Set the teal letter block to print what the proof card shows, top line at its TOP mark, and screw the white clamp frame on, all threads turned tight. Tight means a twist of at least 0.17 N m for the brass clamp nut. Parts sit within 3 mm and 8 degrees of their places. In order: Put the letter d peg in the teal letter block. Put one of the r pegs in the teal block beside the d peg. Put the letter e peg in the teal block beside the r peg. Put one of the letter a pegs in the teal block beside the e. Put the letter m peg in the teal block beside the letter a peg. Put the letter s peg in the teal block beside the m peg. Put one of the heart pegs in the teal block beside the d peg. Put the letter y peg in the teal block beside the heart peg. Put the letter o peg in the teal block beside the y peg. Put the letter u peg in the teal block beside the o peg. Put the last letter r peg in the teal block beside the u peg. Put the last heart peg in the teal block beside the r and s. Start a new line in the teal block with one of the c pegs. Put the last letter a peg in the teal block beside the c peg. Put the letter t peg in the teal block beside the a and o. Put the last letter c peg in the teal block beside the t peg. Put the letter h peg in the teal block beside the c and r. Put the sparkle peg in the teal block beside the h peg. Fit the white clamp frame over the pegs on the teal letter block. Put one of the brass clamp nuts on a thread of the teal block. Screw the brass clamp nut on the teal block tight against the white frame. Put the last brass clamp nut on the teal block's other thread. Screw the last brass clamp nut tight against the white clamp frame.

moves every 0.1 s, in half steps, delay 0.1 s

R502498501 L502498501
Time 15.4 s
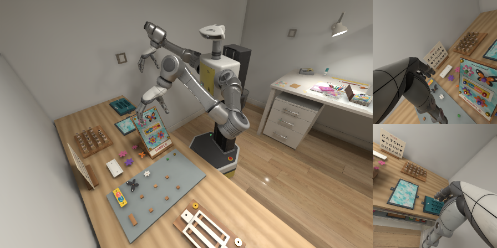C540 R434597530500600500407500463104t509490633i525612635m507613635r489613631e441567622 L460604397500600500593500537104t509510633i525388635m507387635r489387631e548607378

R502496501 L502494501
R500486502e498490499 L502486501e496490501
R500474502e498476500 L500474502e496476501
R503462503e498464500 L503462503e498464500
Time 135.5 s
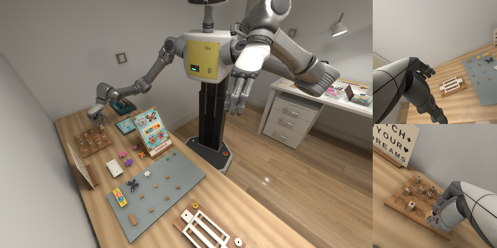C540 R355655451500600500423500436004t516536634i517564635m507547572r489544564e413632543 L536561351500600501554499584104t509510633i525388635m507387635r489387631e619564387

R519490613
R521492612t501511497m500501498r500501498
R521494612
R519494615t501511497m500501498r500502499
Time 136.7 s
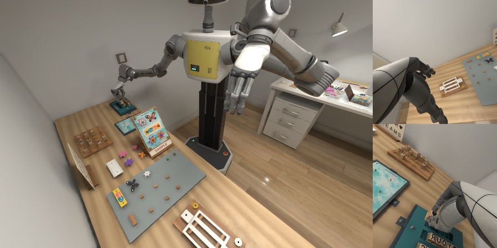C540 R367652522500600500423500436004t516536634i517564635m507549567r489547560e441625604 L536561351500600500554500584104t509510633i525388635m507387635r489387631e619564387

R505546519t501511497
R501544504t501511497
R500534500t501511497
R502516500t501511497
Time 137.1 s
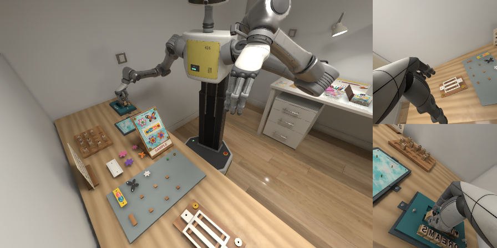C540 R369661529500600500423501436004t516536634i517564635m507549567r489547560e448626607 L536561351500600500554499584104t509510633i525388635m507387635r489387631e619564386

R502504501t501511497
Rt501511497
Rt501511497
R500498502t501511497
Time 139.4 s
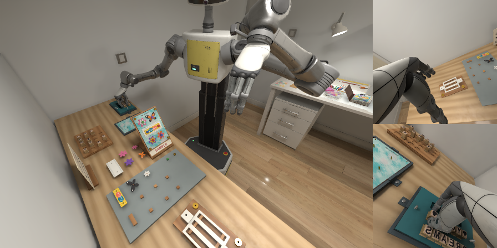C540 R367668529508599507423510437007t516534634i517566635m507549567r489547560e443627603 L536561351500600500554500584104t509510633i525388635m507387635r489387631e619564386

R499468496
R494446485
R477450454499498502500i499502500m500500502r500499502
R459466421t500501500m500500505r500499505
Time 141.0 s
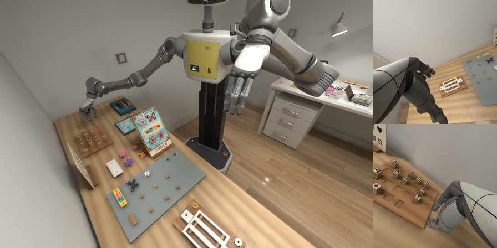C540 R333655464505600504424506436010t515532634i516570635m507547580r489544571e404622546 L536561351500600500554500584104t509510633i525388635m507387635r489387631e619564387

R453502404496500507500
R455506408
R464514426497500505500
R477526446
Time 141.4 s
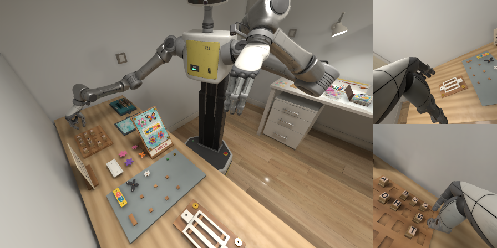C540 R322656443503600502423503436010t516532634i516570635m507547580r489544571e400615522 L536561351500600500554500584104t509510633i525388635m507387635r489387631e619564387

R490536474497500505500
R499536494
R503524503
R503510503
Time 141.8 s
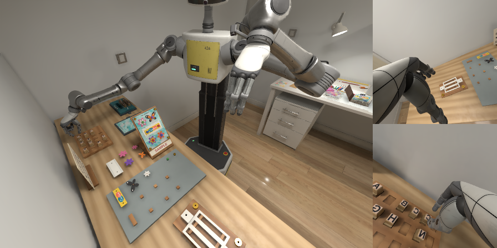C540 R318662436501600501423501436010t516532634i516570635m507547580r489544571e401612512 L536561351500600500554500584104t509510633i525388635m507387635r489387631e619564387

hold
hold
hold
hold
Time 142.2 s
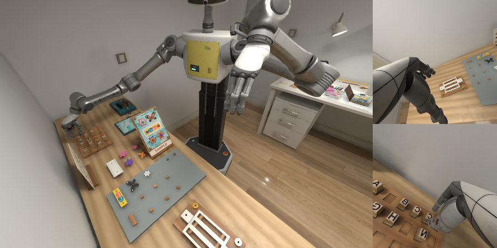C540 R318664436500600501423501436010t516532634i516570635m507547580r489544571e402613512 L536561351500600500554500584104t509510633i525388635m507387635r489387631e619564387

hold
R503498503
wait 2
R502496501
hold
R502502501
R502510501
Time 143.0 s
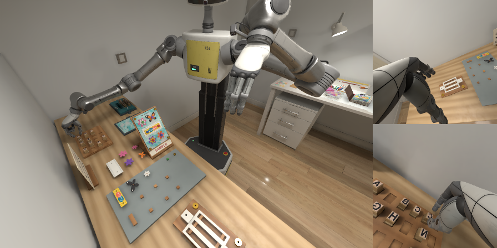C540 R319663436500600501423501436010t516532634i516570635m507547580r489544571e402613513 L536561351500600500554500584104t509510633i525388635m507387635r489387631e619564387

R504516501500502500500t500503500i500496500
R502518501t501505500i501495500
R502514501i501495500
R502504501t501504500i501495500
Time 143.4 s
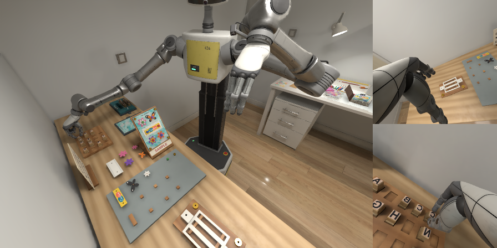C540 R319667436501600501423501436006t516534634i517567636m507547580r489544571e402614512 L536561351500600500554500584104t509510633i525388635m507387635r489387631e619564387

Rt500503499i500496499m500500499
Rt501507498i501493498m500500497r500500498
Rt501511496i502489496m500500496r500500497
Rt501511496r500500497
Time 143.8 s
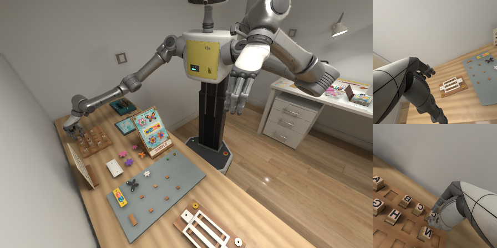C540 R319668436500600501423501436004t516535634i517565636m507548579r489544571e403614512 L536561351500600500554500584104t509510633i525388635m507387635r489387631e619564387

R502486501t501512496i501488496m500500497r500500497
R502466501t501512497m500500497r500500497
R505446513t501512497m500500497r500500497
R511438537t501512497m500500497r500501497
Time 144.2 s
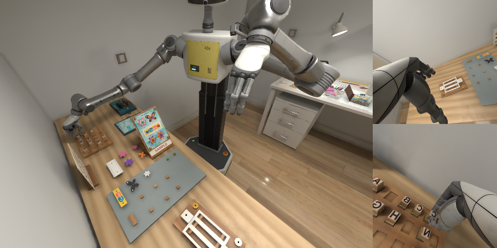C540 R319665436500600501423501436003t516536634i517564635m507548575r489544567e402614512 L536561351500600500554499584104t509510633i525388635m507387635r489387631e619564387

R515448564
R521468590t501512497m500500497r500501497
R527482605
R528488609t501512496m500500497r500501497
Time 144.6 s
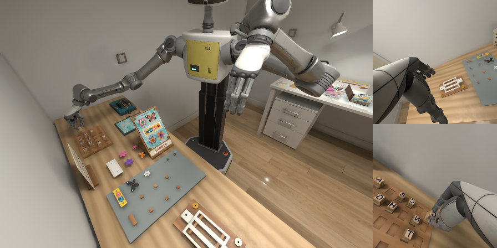C540 R322655448499600500423500437003t516536634i517564635m507548572r489545563e401617528 L536561351500600501554499584104t509510633i525388635m507387635r489387631e619564387

R526492609t501512496m500500497
R526494609
R528494609t501511497m500501498r500501499
R528492609
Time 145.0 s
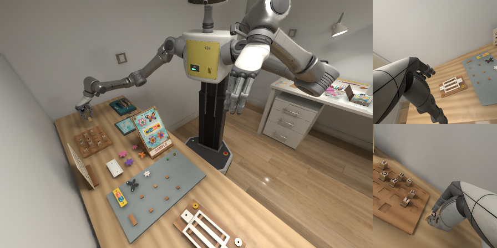C540 R327653471499600500423500437003t516536634i517564635m507548568r489546560e404621552 L536561351500600501554499584104t509510633i525388635m507387635r489387631e619564387

R528494609
R528494609t501512496
R528496609t501512496
R528496609t501512496
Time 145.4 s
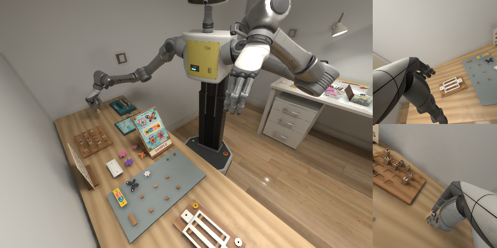C540 R333652494500600500423500436004t516536634i517564635m507549567r489547560e411622573 L536561351500600500554500584104t509510633i525388635m507387635r489387631e619564387

R528496610t501511497
R528498609
R528500609t501511497
R528502609t501512497
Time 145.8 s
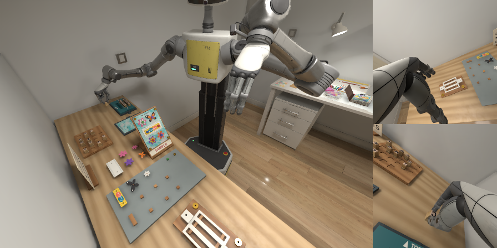C540 R339651518500600500423500436004t516536634i517564635m507549567r489547560e422619592 L536561351500600500554500584104t509510633i525388635m507387635r489387631e619564387

R526506601t501512497
R524514591t501512496
R517528564t501512496
R509542531t501512496
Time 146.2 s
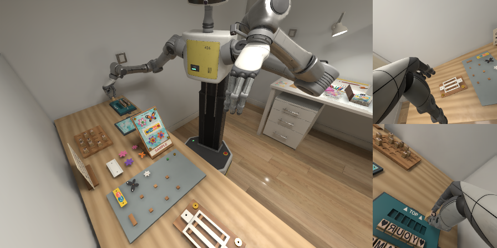C540 R344653539500600500423500436004t516536634i517564635m507549567r489547560e434616606 L536561351500600500554500584104t509510633i525388635m507387635r489387631e619564387

R502544508t501511497
R500538502t501511497
R502524501t501511497
Rt501512496
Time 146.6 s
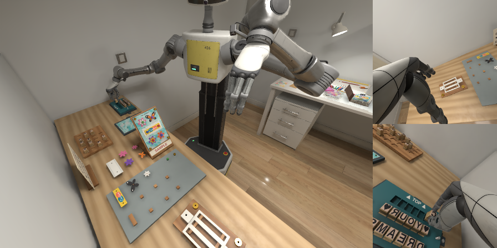C540 R345662543501600501423501436004t516536634i517564635m507549567r489547560e437619607 L536561351500600500554499584104t509510633i525388635m507387635r489387631e619564386

Rt501512496
Rt501512496
Rt501511497
Rt501511497
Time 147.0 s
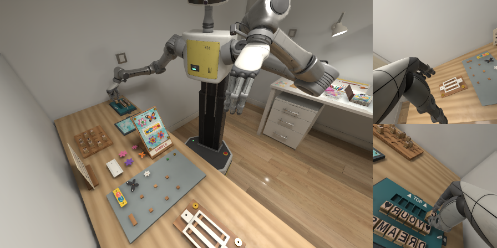C540 R345663543500600501423501436004t516536634i517564635m507549567r489547560e438620606 L536561351500600500554500584104t509510633i525388635m507387635r489387631e619564386

Rt501511497
R500498500t501512497
Rt501512497
Rt501512496
Rt501512496
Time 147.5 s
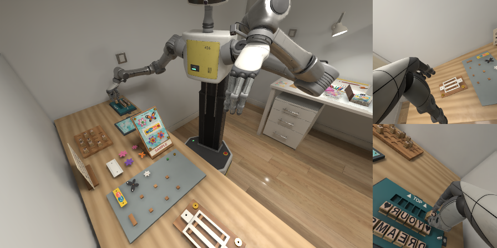C540 R345663543500600501423501436004t516536634i517564635m507549567r489547560e437620606 L536561351500600500554500584104t509510633i525388635m507387635r489387631e619564386

Rt501512496
Rt501511497i502488496
R500502500t501511497
R496506501500498500500t501511497
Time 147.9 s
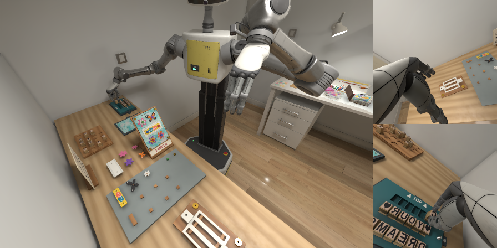C540 R345663543500600501423501436004t516536634i517564635m507549567r489547560e437620606 L536561351500600500554500584104t509510633i525388635m507387635r489387631e619564386

R496508501t501512496
R496506501t501512496
R498506500t501512497
R502504501t501511497
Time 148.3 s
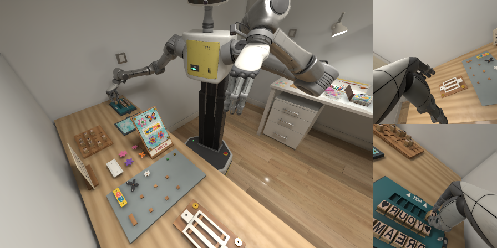C540 R344665543501600501423501436004t516536634i517564635m507549567r489547560e437620605 L536561351500600500554500584104t509510633i525388635m507387635r489387631e619564386

Rt501511497
R502500501t501512496
Rt501512496
Rt501512496
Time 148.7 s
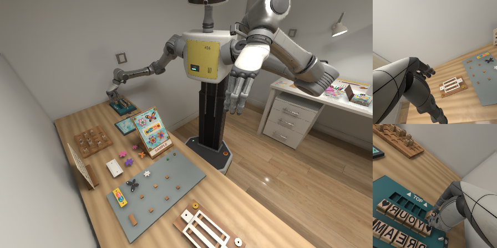C540 R344666543501600501423501436004t516536634i517564635m507549567r489547560e437620605 L536561351500600500554500584104t509510633i525388635m507387635r489387631e619564386

Rt501511497
R502500501t501511497
R502504501t500509498i501491498
R500506500501500498500t500503499i500497499
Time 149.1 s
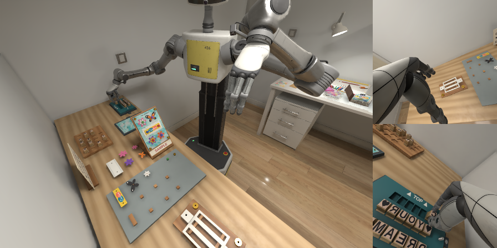C540 R344666543501600501423501436004t516536634i517564635m507549567r489547560e437620605 L536561351500600500554500584104t509510633i525388635m507387635r489387631e619564386

R498504499504500493500t500500499i500501500
R497502497508500490500t500499500
R495502495512500489500i500501500
R497500497508500492500t500499500i500501500
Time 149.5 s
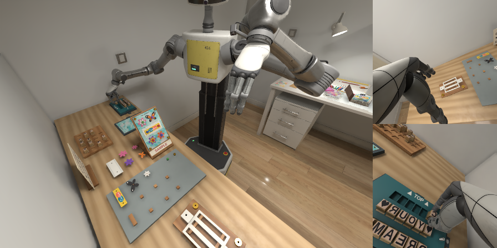C540 R343668543506600505424508436007t516534634i517566636m507549567r489547560e434619604 L536561351500600500554500584104t509510633i525388635m507387635r489387631e619564386

R500492498503500495500t500498500i500503500
R501468496t500498499
R503446485
R503452450500498502500i499501500m500500502r500499502
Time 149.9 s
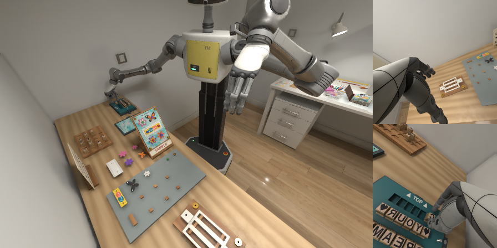C540 R343664541510599508424512436011t515532634i517568636m507549567r489547560e430617603 L536561351500600500554500584104t509510633i525388635m507387635r489387631e619564386

R502468413499500502500t500501501m500500504r500498506
R502480395t500501501m500498509r500497508
R501486393499500502500m500499505r500498507e462524435
R502490395m500498505r500499505
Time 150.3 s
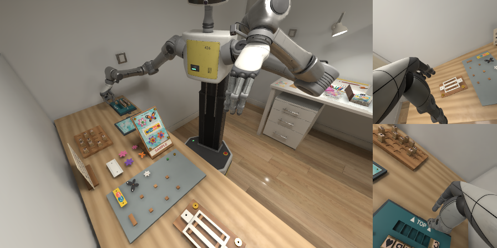C540 R343658523508599507424511436010t515532634i516569636m507547574r489544567e423617596 L536561351500600500554499584104t509510633i525388635m507387635r489387631e619564386

R504492396497500503500m500499504r500500503
R504492396r500500502
R504492394497500503500
R501492393m499501502
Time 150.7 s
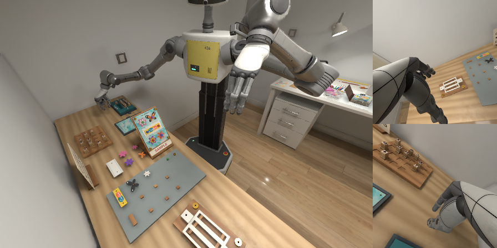C540 R343656499507600506424509436009t516532634i516569636m507546578r489543571e415622581 L536561351500600500554500584104t509510633i525388635m507387635r489387631e619564386

R501494393499498502500
R503494392497498503500
R504494394497500503500
R504494396497500505500m500500501
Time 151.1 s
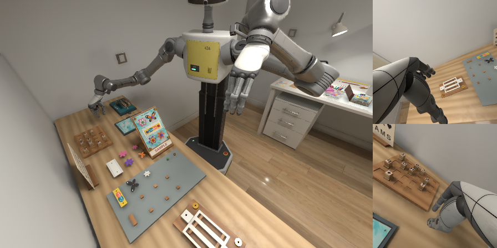C540 R343656475506600505424507436009t516532634i516569636m506547579r489543571e409624562 L536561351500600500554500584104t509510633i525388635m507387635r489387631e619564387

R504494396
R504496394497500503500
R502496395
R502496395497500503500
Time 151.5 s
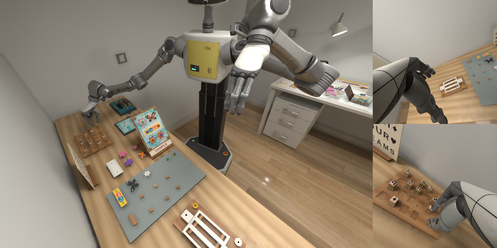C540 R344655452504600503424505436009t516532634i516569636m507547580r489543571e406625542 L536561351500600500554500584104t509510633i525388635m507387635r489387631e619564387

R502496395497500505500
R502498395
R504500396497500503500
R503502399497500503500
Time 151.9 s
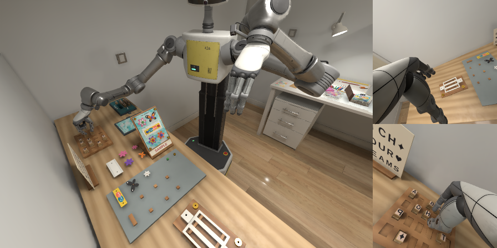C540 R343655428503600503424504436009t516532634i516569636m507547580r489543571e406622521 L536561351500600500554500584104t509510633i525388635m507387635r489387631e619564387

R502506405497500505500
R502516423
R502528448
R500534475497500503500
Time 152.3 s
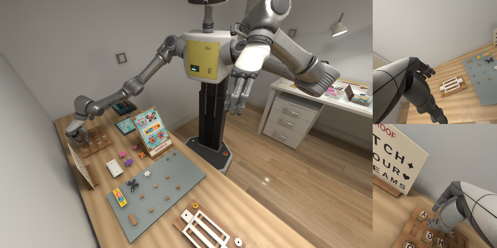C540 R344658409501600502424502435009t516532634i516569636m507547580r489543571e409616501 L536561351500600500554500584104t509510633i525388635m507387635r489387631e619564387

R501534498
R501524506
hold
hold
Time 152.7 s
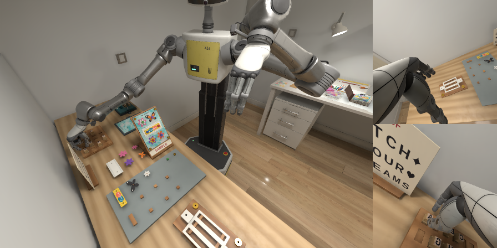C540 R344663407500600501424500435009t516532634i516569636m507547580r489543571e411616497 L536561351500600500554500584104t509510633i525388635m507387635r489387631e619564387

hold
hold
hold
R499498504
R499498506
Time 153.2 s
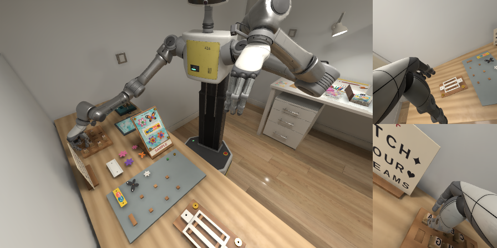C540 R344664407500600500424500435009t516532634i516569636m507547580r489543571e411617498 L536561351500600500554500584104t509510633i525388635m507387635r489387631e619564387

hold
hold
hold
R502506501500502500500
R502516501t500502500i500497500
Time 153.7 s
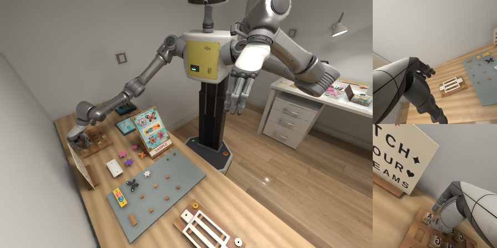C540 R344664407500600500424500435009t516532634i516569636m507547580r489543571e411617498 L536561351500600500554500584104t509510633i525388635m507387635r489387631e619564387

R502520501500502500500t501505500i501494500
R502518501t501505500i501494500
Rt500502499i500497499
R501502504t501506498i501494498m500500499r500500499
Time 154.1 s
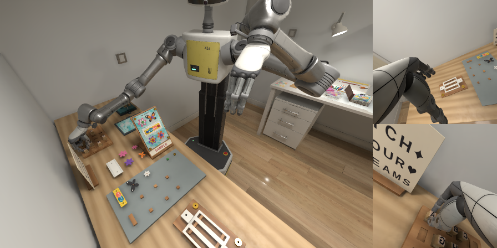C540 R344668407500600501423501436005t516535635i517566636m507547580r489543571e412618497 L536561351500600500554500584104t509510633i525388635m507387635r489387631e619564387

Rt501510497i502490497m500500496r500500497
Rt501512496i502489496
Rt501512497m500500496r500500497
R500494502t501512497m500500497r500500497
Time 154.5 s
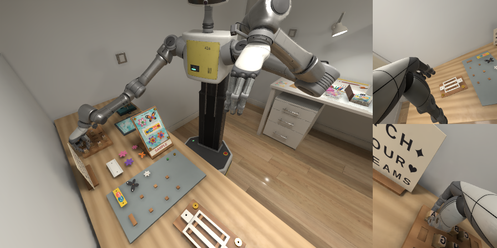C540 R344668407500600501423500437003t516536634i518564635m507547577r489543568e412618497 L536561351500600500554500584104t509510633i525388635m507387635r489387631e619564387

R500476502t501511497m500500497r500500497
R501456506t501511497m500500497r500501497
R504444526
R504442550t501511497m500500497r500501497
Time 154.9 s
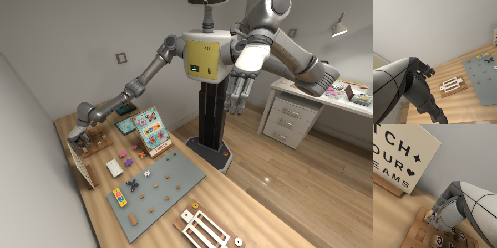C540 R344664407500600501423500437003t516536634i517564635m507547574r489544565e411617498 L536561351500600501554499584104t509510633i525388635m507387635r489387631e619564387

R502458580
R503476600t501511497m500500497r500501497
R504488610e488522597
R504490610t501511497m500501498r500501499
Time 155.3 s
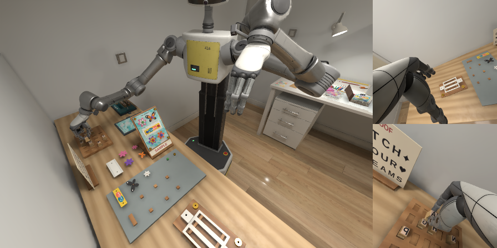C540 R345655423499600500423499437003t516536634i517564635m507547570r489545562e408622514 L536561351500600501554500584104t509510633i525388635m507387635r489387631e619564387

R504492610
R504494610
R504496612
R504496612
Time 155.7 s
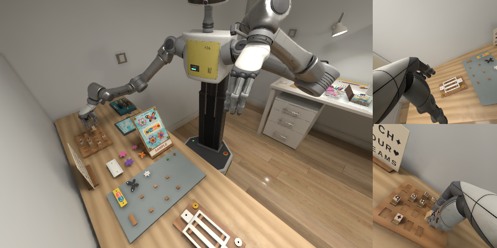C540 R345653446499600500423499437004t516536634i517564635m507548569r489546561e408626536 L536561351500600501554499584104t509510633i525388635m507387635r489387631e619564387

R504494610
R504494610
R504496612
R506496610
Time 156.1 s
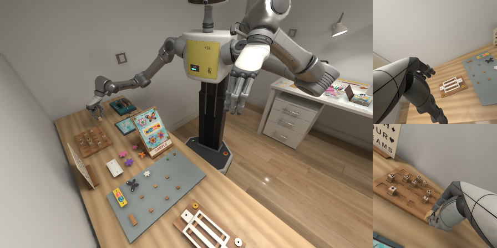C540 R346652470499600500423500437004t516536634i517564635m507548569r489546561e411627558 L536561351500600501554500584104t509510633i525388635m507387635r489387631e619564387

R506496610
R504496610
R504498610
R506498610
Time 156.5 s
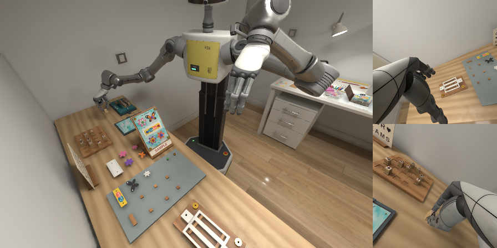C540 R347651493500600500423500436004t516536634i517564635m507548569r489546561e417625578 L536561351500600500554500584104t509510633i525388635m507387635r489387631e619564387

R506498610
R506498610
R505500608
R505504606
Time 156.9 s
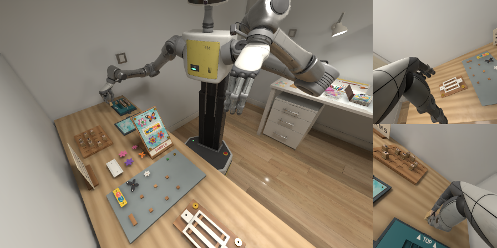C540 R348651517500600500423500436004t516536634i517564635m507548569r489546561e426620596 L536561351500600500554500584104t509510633i525388635m507387635r489387631e619564387

R504512596
R504522579
R503536547
R502544516
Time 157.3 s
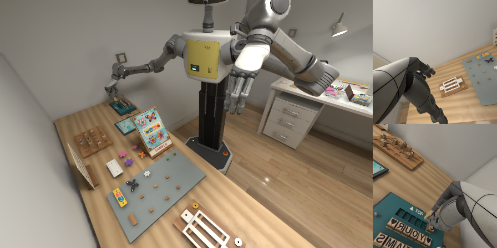C540 R348654538500600500423500436004t516536634i517564635m507548569r489546561e436617607 L536561351500600500554500584104t509510633i525388635m507387635r489387631e619564387

R502540501
R502530500
R502514501
hold
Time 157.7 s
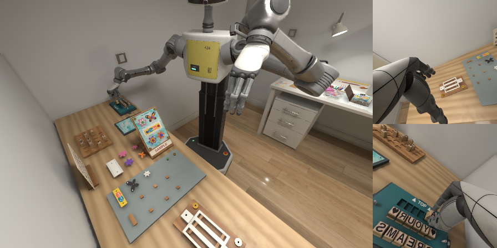C540 R348663540500600501423501436004t516536634i517564635m507548569r489546561e438620607 L536561351500600500554499584104t509510633i525388635m507387635r489387631e619564386

hold
hold
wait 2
R502498500
hold
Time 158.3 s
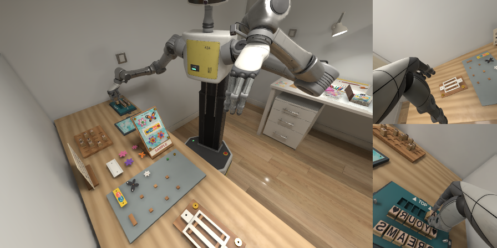C540 R348663539500600501423500436004t516536634i517564635m507548569r489546561e438620607 L536561351500600500554500584104t509510633i525388635m507387635r489387631e619564387

R502498500
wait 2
R500502500501502498500
R498506499503502497500t502512496i501490497m500500499r500501500
R496508499503502497500
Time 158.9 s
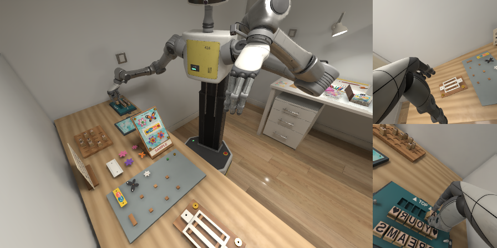C540 R348664539501600501422502437004t516536634i517564635m507548569r489546561e438620606 L536561351500600500554500584104t509510633i525388635m507387635r489387631e619564387

R496506499
R498506500
R502504501
R502502501
